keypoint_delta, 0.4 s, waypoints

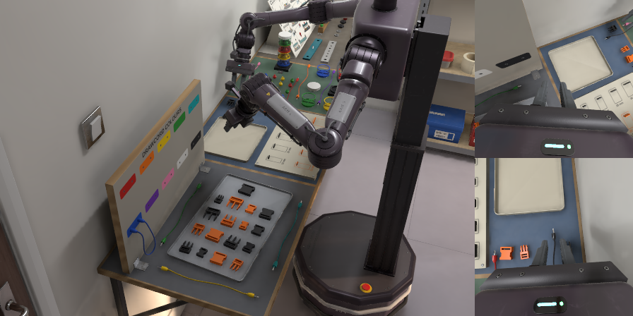R -6 1208 1948, -17 88 -45, -94 0 35, 24. L -25 1097 1542, -36 84 41, 75 0 66, 24. Base. Camera 1276, 0 63 78, 100 0 0

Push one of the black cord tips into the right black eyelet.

R493564483501498498500498496 L499500500504501503498501497 B500500500
